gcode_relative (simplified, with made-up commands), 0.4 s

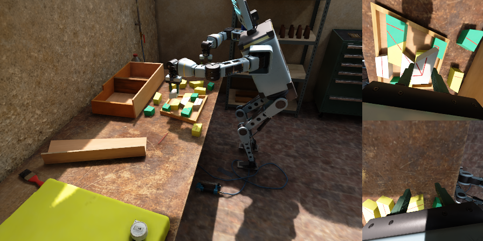R 491 -220 131, 0 0 -100, -98 -21 0, 61. L 631 350 165, 0 0 -100, 99 -10 0, 43. Base. Camera 150 1902 1007, 22 -79 -56, -97 -25 -3

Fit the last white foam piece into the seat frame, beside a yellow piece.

T2 G91 G1 X0.0 Y0.0 Z0.0 A0.0 B0.0 C0.0 S42.0
M100 (base) 17.6 -47.0 0.0
